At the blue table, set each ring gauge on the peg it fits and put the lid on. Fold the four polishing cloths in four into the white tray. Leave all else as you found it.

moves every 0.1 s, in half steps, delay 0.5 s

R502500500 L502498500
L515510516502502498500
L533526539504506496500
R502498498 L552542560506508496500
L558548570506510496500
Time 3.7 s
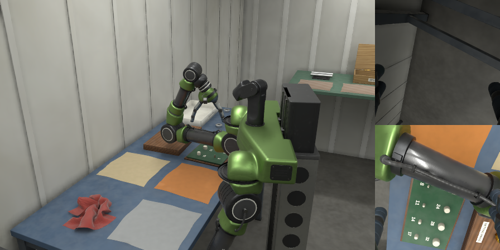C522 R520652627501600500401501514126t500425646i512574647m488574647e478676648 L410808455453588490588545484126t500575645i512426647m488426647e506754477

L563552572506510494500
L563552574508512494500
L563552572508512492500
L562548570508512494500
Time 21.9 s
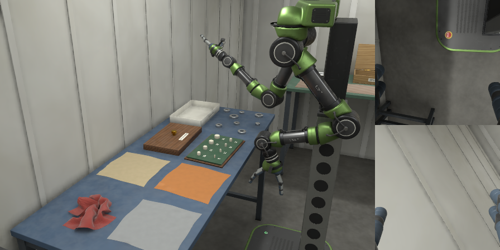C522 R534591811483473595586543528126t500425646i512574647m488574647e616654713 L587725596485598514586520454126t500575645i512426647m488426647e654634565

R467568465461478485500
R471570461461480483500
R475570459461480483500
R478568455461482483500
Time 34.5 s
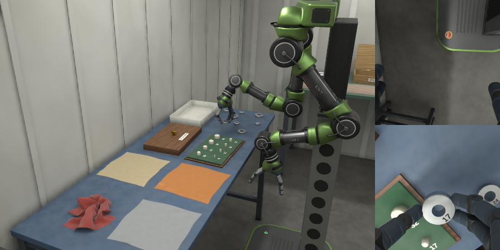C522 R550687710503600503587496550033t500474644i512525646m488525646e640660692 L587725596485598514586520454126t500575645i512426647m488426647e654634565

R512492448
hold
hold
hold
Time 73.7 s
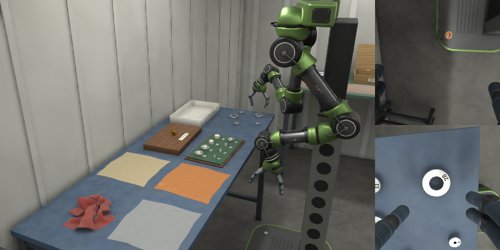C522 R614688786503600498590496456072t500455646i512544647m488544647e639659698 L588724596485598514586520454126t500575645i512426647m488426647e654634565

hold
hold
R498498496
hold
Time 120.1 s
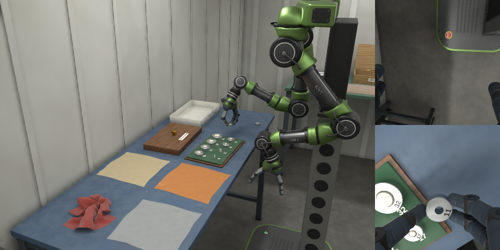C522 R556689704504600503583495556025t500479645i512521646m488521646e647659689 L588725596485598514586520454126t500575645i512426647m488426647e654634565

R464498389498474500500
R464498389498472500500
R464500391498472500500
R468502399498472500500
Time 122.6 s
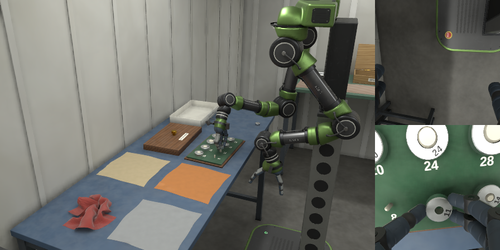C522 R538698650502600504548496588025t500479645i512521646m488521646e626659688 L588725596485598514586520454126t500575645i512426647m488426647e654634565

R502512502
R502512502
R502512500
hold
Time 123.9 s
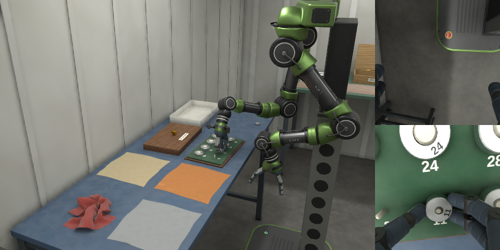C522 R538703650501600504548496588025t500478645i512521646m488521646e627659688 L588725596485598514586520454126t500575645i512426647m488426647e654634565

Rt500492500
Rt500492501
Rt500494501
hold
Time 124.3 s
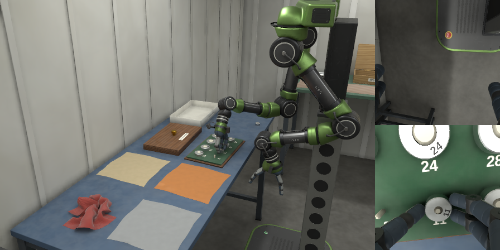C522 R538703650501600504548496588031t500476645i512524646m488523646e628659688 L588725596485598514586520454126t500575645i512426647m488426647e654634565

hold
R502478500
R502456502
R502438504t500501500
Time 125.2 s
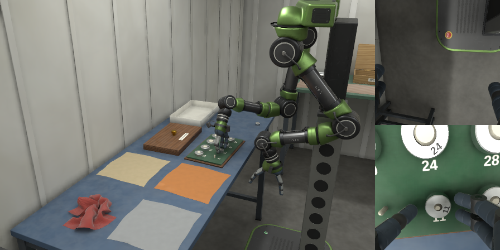C522 R538700650501600503548496588047t500465646i512529646m488530646e627659688 L588725596485598514586520454126t500575645i512426647m488426647e654634565

R555492582500532500500
R559496588500534498500
R561498592500534498500
R561500592500534500500
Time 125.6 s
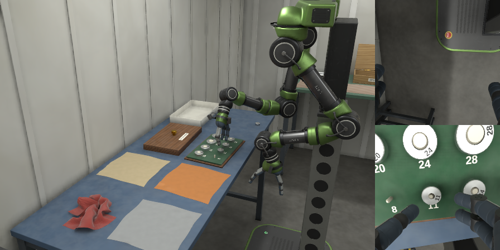C522 R540690653501600503550497587044t500468646i512529646m488530646e628659688 L587725596485598514586520454126t500575645i512426647m488426647e654634565

R561500592500532500500
R561502590502532500500m500501501
R561500590502532500500
R561500592502534500500m500501500
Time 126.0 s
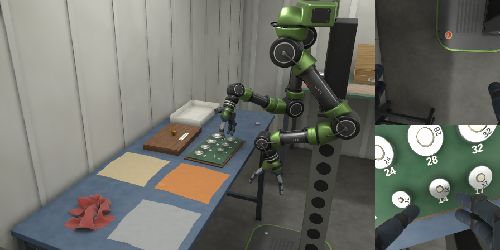C522 R549688666501600503564497577045t500468646i512530647m488530646e639660692 L588725596485598514586520454126t500575645i512426647m488426647e654634565

R561500592502534500500
R561500592502534498500i500501500
R561500592502532498500
R559500592502532498500
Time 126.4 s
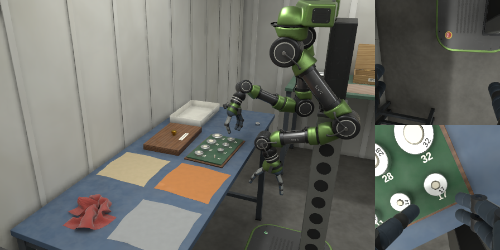C522 R560688682502600501578498562045t500468646i512530647m488530646e654659692 L588725596485598514586520454126t500575645i512426647m488426647e654634565

R559500592502534500500
R559502592502534500500t500499500m500501500
R553502580502528500500
R534500553502518498500
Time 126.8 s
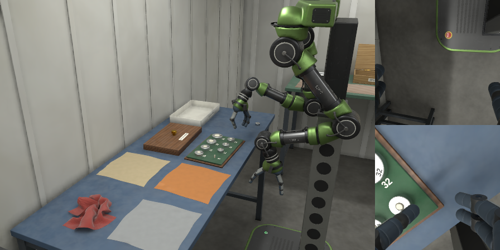C522 R570688698502600501589498545045t500468646i512530647m488531646e665656686 L588725596485598514586520454126t500575645i512426647m488426647e654634565

hold
hold
hold
hold
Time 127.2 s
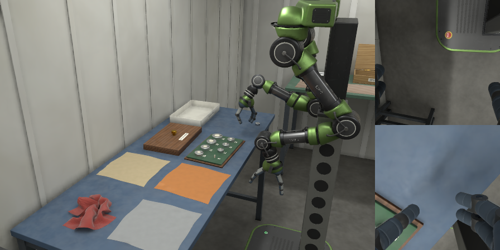C522 R581688713502600500596498526046t500468646i512531647m488531646e668654675 L588725596485598514586520454126t500575645i512426647m488426647e654634565

hold
hold
R498502500
hold
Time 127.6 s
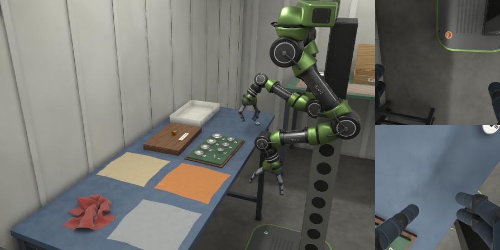C522 R585688720503600501598497519047t500467646i512531647m488531646e666654671 L588725596485598514586520454126t500575645i512426647m488426647e654634565

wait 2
R481504527500492500500i500501500
R466510553500484500500
R463512575500480500500
R477514579498484500500
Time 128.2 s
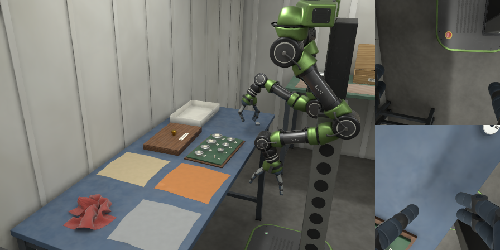C522 R585688720503600501598497519047t500467646i512531647m488531646e666654671 L588725596485598514586520454126t500575645i512426647m488426647e654634565

R503512578498496500500
R529512577500506500500
R549512574502514500500
R560512568502516500500
R570512556502522500500
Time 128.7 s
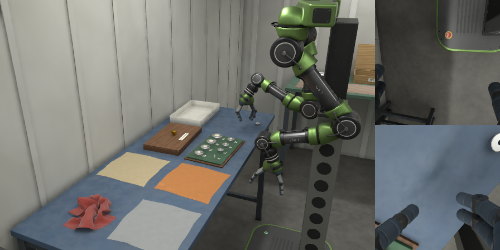C522 R581689727503600501597497526047t500467646i512532647m488531646e658657675 L588725596485598514586520454126t500575645i512426647m488426647e654634565

R578512543500528498500
R585514531500532498500
R585514521500532498500
R562510510502524498500
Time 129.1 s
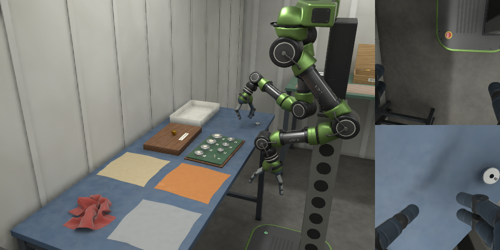C522 R584692740503600500597497525047t500467646i512532647m488531646e650658679 L588725596485598514586520454126t500575645i512426647m488426647e654634565

hold
hold
hold
R500500500500500500500
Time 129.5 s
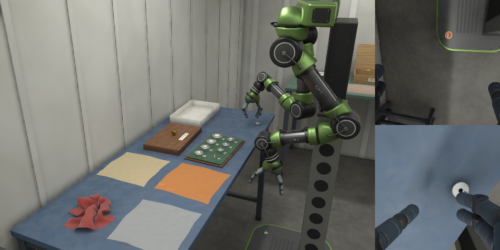C522 R597694749503600499599497510047t500467646i512532647m488531646e647658675 L588725596485598514586520454126t500575645i512426647m488426647e654634565

hold
hold
R500520502
R500540502
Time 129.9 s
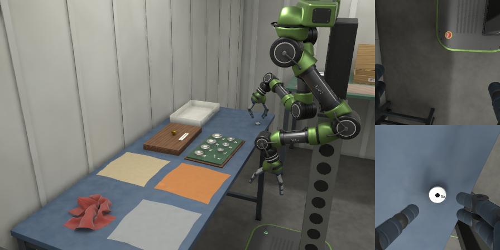C522 R605695750503600500600497500047t500467646i512532647m488532646e647657670 L588725596485598514586520454126t500575645i512426647m488426647e654634565

R500550502
R500544500
R500538500
R500532500
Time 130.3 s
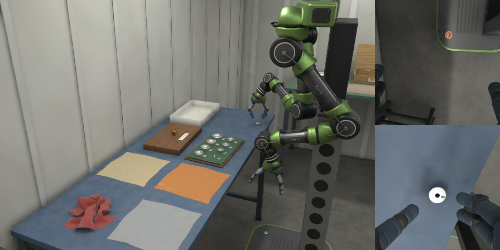C522 R605695750503600500600497500047t500467646i512532647m488532646e647657670 L588725596485598514586520454126t500575645i512426647m488426647e654634565

R502522500
hold
hold
R500502500
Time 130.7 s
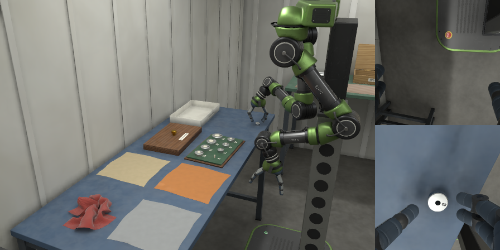C522 R605702750503600500600497500047t500467646i512532647m488532646e647657669 L588724596485598514586520454126t500575645i512426647m488426647e654634565

hold
Rt500504500i500495500m500496500
Rt500512500i500487500m500488500
Rt500512500
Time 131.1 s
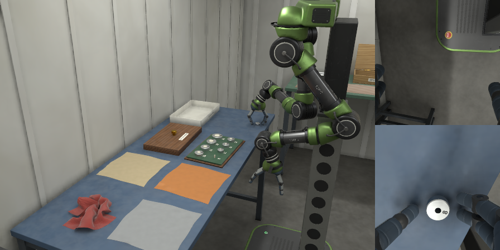C522 R605706750503600500600497500047t500467646i512532647m488532646e647657669 L588724596485598514586520454126t500575645i512426647m488426647e654634565

Rt500512500i500487500m500488500
Rt500503499i500497499m500498500
Rt500506498i500495498m500496499
Rt500510496i500492497m500493498
Rt500512496i500490497m500491497
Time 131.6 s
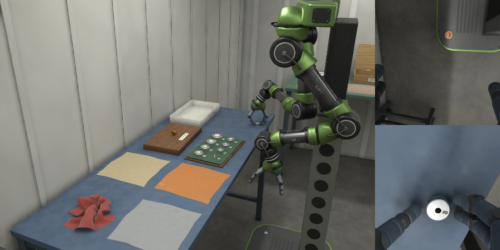C522 R605706750503600500600497500035t500473646i512525647m488525647e647657669 L588725596485598514586520454126t500575645i512426647m488426647e654634565

hold
Rt500512496i500490497m500491497
hold
hold
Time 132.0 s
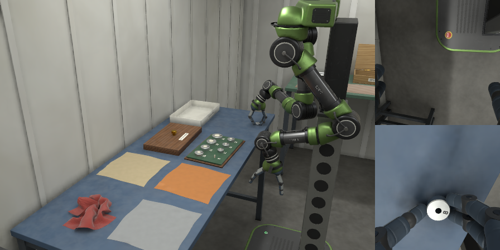C522 R605706750503600500600497500023t500479645i512519646m488519646e647657669 L588725596485598514586520454126t500575645i512426647m488426647e654634565

R498476500
R496452498
R482438493500496500500
R467440485500492500500
R441452476500484500500
R421460467500478500500
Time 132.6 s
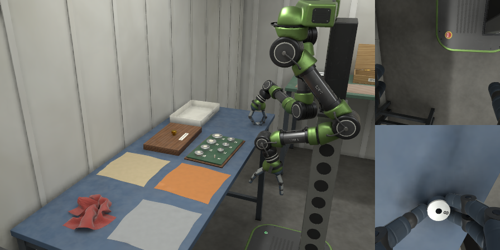C522 R605707750503600500600497500021t500480645i512518646m488518646e647657669 L588724596485598514586520454126t500575645i512426647m488426647e654634565

R408470457500474500500
R408474449500472500500
R414480437500472500500
R421484427500474502500
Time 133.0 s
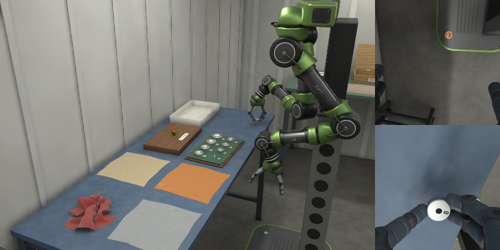C522 R603698749503600500600497502021t500481645i512518646m488518646e647657670 L588724596485598514586520454126t500575645i512426647m488426647e654634565

R433490414498474502500
R441494406498474502500
R448498400498474500500
R450498396498474500500
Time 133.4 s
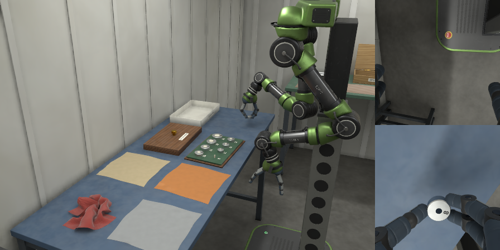C522 R588692743504600501599496516021t500481645i512518646m488519646e650658676 L588724596485598514586520454126t500575645i512426647m488426647e654634565

R450500394498474502500
R450498394498472502500
R450500396498472502500
R450498396498472500500
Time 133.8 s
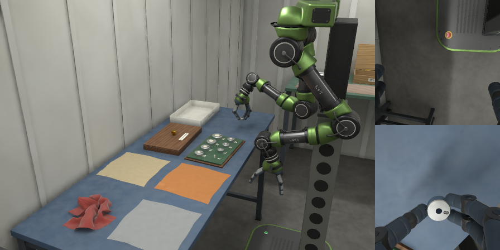C522 R576690730504600502595496531021t500481645i512518646m488518646e653658680 L588725596485598514586520454126t500575645i512426647m488426647e654634565

R450500396498474500500
R450498394498474502500
R450500394498474502500
R450500396498474500500
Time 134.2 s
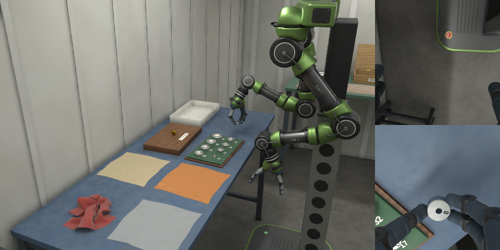C522 R567690712504600503589496546021t500481645i512518646m488518646e655658685 L588725596485598514586520454126t500575645i512426647m488426647e654634565

R450500396498474500500
R450498396498474500500
R450498396498474500500
R450498396498474500500
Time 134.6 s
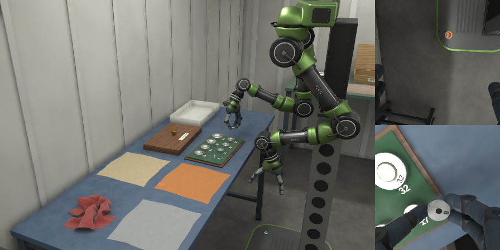C522 R558689694503600503580496560021t500481645i512518646m488518646e651659690 L588725596485598514586520454126t500575645i512426647m488426647e654634565

R450498396498472502500
R452498396498472502500
R452498396498474500500
R452498398498474500500
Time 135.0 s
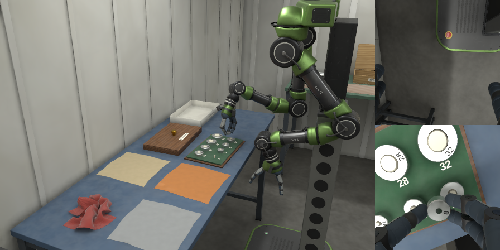C522 R549689676503600504570495571021t500481645i512518646m488519646e642660692 L588725596485598514586520454126t500575645i512426647m488426647e654634565

R455500402498474500500
R459504409498474502500
R468514429500480502500
R478524451t500510497
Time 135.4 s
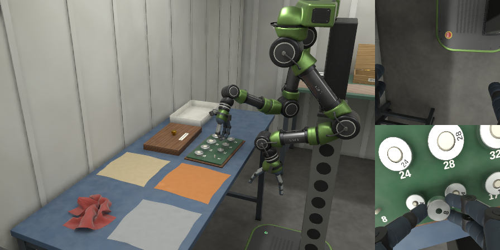C522 R540689658502600504557496582021t500481645i512518646m488519646e629659689 L588725596485598514586520454126t500575645i512426647m488426647e654634565

R489536474498496500500
R498542490
R502532500
hold
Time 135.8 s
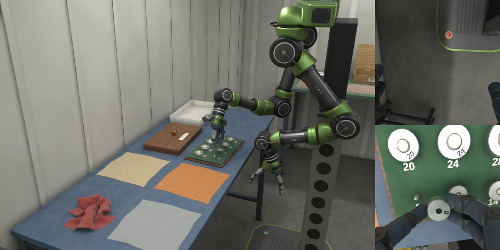C522 R532690641502600504544496590021t500481645i512518646m488519646e617656683 L587725596485598514586520454126t500575645i512426647m488426647e654634565

hold
hold
hold
hold
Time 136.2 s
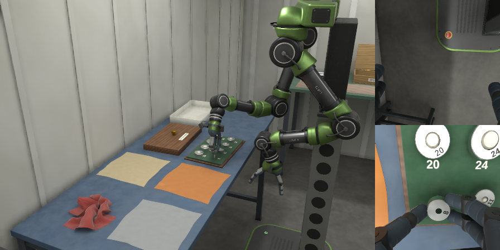C522 R529695634502600504539496592021t500480645i512518646m488518646e613655681 L587725596485598514586520454126t500575645i512426647m488426647e654634565

hold
hold
R502498502
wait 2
R502500500
R504504500
R504508500
R504510500
R502510500
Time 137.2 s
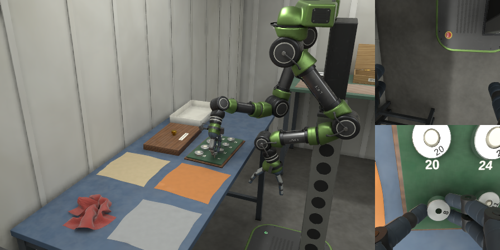C522 R529697634501600503539497592021t500480645i512518646m488518646e614655681 L587725596485598514586520454126t500575645i512426647m488426647e654634565

R502512500
R502512500
R502512502
R502512502
R502512502
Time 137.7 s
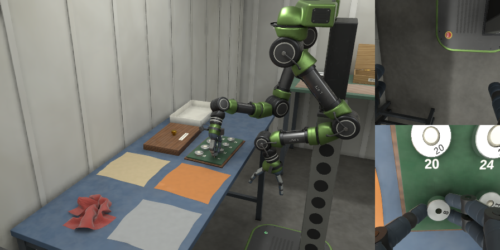C522 R529699634501600503539496592021t500480645i512518646m488518646e614656681 L587725596485598514586520454126t500575645i512426647m488426647e654634565

hold
hold
hold
hold
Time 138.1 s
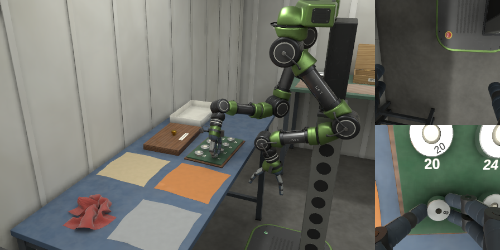C522 R529701634501600503539496592021t500480645i512518646m488518646e614656681 L587725596485598514586520454126t500575645i512426647m488426647e654634565

Rt500506498i500495498m500495498
Rt500501500i500499500m500500501
Rt500498500i500502500m500502500
Rt500497500i500503500m500503500
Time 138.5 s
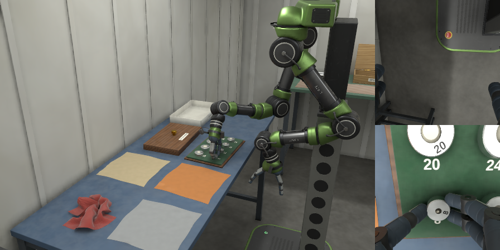C522 R529702634501600503539497592021t500480645i512518646m488518646e615656681 L587725596485598514586520454126t500575645i512426647m488426647e654634565

Rt500496500i500504500m500504500
Rt500493500i500508500m500507500
Rt500495500
Rm500505500
Rt500499500
Rt500499500
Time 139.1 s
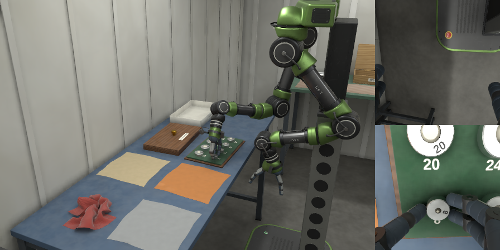C522 R530702634501600503539496592026t500477645i512520647m488520646e615656681 L587725596485598514586520454126t500575645i512426647m488426647e654634565

hold
hold
R502476500
R500452500
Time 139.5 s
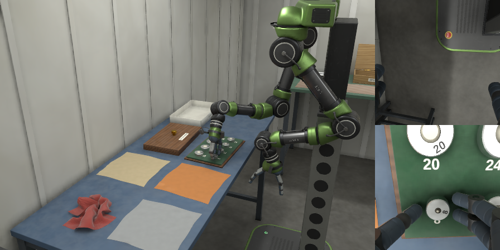C522 R530702634501600503539496592038t500472645i512527647m488527647e615656681 L587725596485598514586520454126t500575645i512426647m488426647e654634565

R498434504
R494434510i500501500
R483442523502502500500
R469450535502504500500t500499500m500501500
R454460554500508500500
R442468566500510500500i500501500m500502500
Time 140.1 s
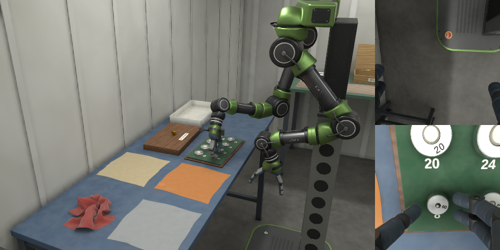C522 R530698634501600503539497592040t500471645i512528647m488528647e614656681 L587725596485598514586520454126t500575645i512426647m488426647e654634565

R435476578500512500500t500499500m500501500
R431478582500514500500t500499500i500501500m500501500
R429480585500514500500i500501500m500501500
R427480585500514500500t500499500i500501500
